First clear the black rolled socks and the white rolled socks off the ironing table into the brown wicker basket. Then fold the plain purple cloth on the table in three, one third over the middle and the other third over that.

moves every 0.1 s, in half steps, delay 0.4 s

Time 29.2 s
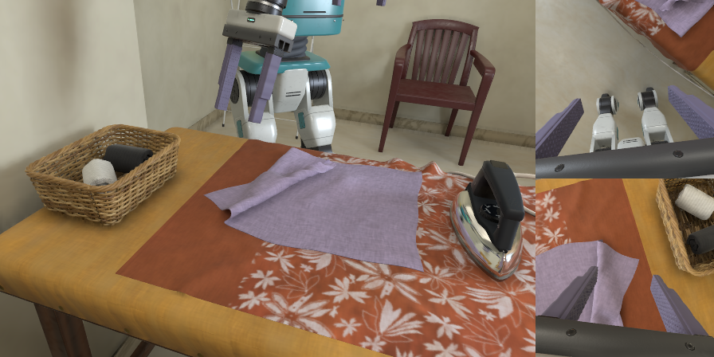C529 R486560417476594476430500571080e450486487 L560519511500600500410500457128e624460550

R500504500 L500504500
R500516500e498514501 L500514500e500514500
R500530500e498530501 L500528500e500530500
R500542500e498540501 L500542500e500540500
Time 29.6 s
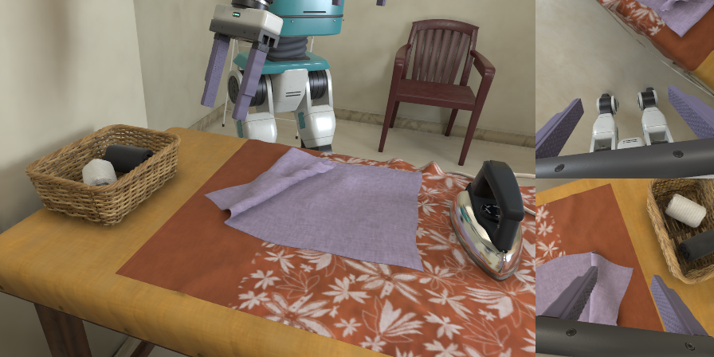C529 R482559416475594476432500573080e449485487 L560519511500600500410500457128e624460550

R500550500e500544500 L500550500e502546499
R500548500e500544500 L500548500e502544499
R502538499e500538500 L500538500e500538500
R500538500e500538500 L500538500e500538500
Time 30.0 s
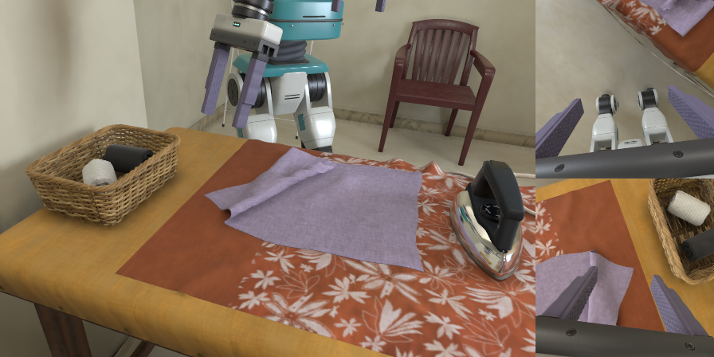C529 R482564416475594476432500573080e449489487 L560524511500600500410500457128e624463550

R500538500e498538501 L500538500e500538500
R500536500e498538501 L500536500e500536500
R500532500e498536501 L500532500e500534500
R500532500e498534501 L500532500e500534500
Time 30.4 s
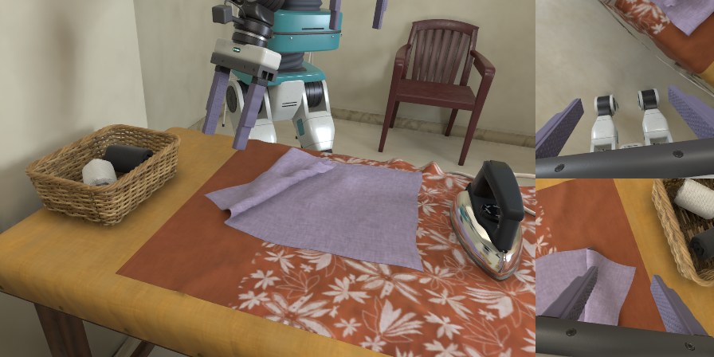C529 R482574416475594476432500573080e449498487 L560534511500600500410500457128e624473549

R500536500e498534501 L500536500e500534500
R500532500e498532501 L500530500e498532501
R500518500e498524501 L500516500e498524501
L500504500
